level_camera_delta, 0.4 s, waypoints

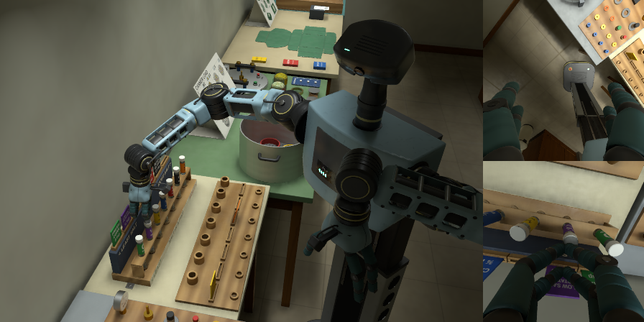R -299 1000 1073, -9 100 0, 0 0 -100, 0, tips 19 -4 131, 19 7 131, -19 4 131, -19 -7 130. L 198 665 576, 0 100 0, -59 0 81, 112, tips 19 66 131, 19 -66 131, -19 -66 131, -19 66 131. Base. Camera 1189, 1 59 81, 100 -2 0

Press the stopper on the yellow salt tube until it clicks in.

R515500562500500501500t500509496i500485493m500488494r500512494 L504499502500500500500 B500500500
